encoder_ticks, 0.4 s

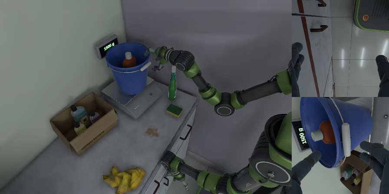R joints -20 36 106 -27 -57 -164, 757 -59 1397, 75 -3 -67, -67 2 -75, 70, tips 0 -44 145, 12 43 147, -12 43 147. L joints 0 -1 75 0 -115 0, 364 221 804, 0 0 -100, -100 0 0, 126, tips 0 75 145, 12 -74 147, -12 -74 147. Torso joints 789. Camera 208 623 2064, 45 -50 -74, -79 -62 -5
1819,2454,3259,1744,1401,182,70,0,-44,145,12,43,147,-12,43,147,2048,2039,2906,2048,745,2048,126,0,75,145,12,-74,147,-12,-74,147,789

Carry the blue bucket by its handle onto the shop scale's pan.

1800,2506,3335,1753,1280,127,70,0,-44,145,12,43,147,-12,44,147,2048,2039,2905,2048,745,2048,126,0,75,145,12,-74,147,-12,-74,147,789
